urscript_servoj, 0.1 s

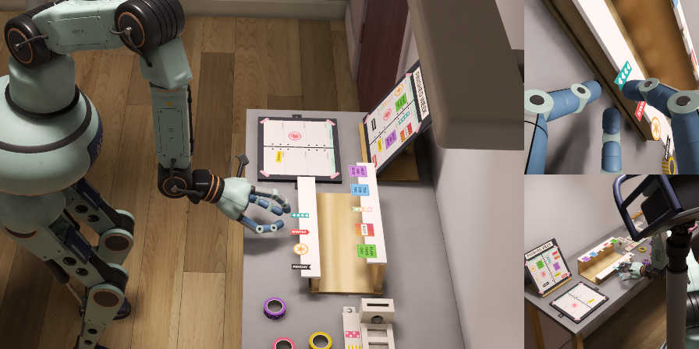R joints 39 49 119 -43 -62 69, 504 -262 64, 89 1 -45, 23 -87 44, 23, tips 0 -20 146, 17 10 147, -17 9 147. Torso joints 283. Base. Camera 421 -1556 1467, 2 71 -70, 100 0 4
servoj([0.6890, 0.8527, 2.0827, -0.7553, -1.0807, 1.2040])
rq_move(213)
set_thumb([0.000, -0.020, 0.146])
set_index([0.017, 0.010, 0.147])
set_middle([-0.017, 0.009, 0.147])
set_torso([0.283])
set_base([0.000, 0.000, 0.0000])

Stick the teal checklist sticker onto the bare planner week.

servoj([0.6651, 0.8705, 2.0500, -0.7239, -1.0776, 1.2088])
rq_move(230)
set_thumb([0.000, -0.015, 0.146])
set_index([0.013, 0.007, 0.147])
set_middle([-0.013, 0.007, 0.147])
set_base([0.000, 0.000, 0.0001])
